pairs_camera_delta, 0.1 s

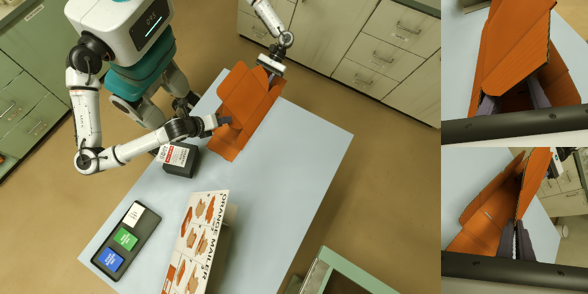R 26 -105 934, 61 -21 76, 75 -17 -64, 6. L 152 -236 1089, -49 83 26, -81 -54 22, 40. Base. Camera 955, -1 -35 -93

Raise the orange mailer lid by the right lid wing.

R: position x=+5 y=+2 z=+1 rotation rx=+3.0 ry=-1.0 rz=+1.5 grip=+1 | L: position x=+0 y=+4 z=+20 rotation rx=+2.3 ry=+1.2 rz=-0.5 grip=+1 | base forward=+0 left=+0 turn_left=+0.0
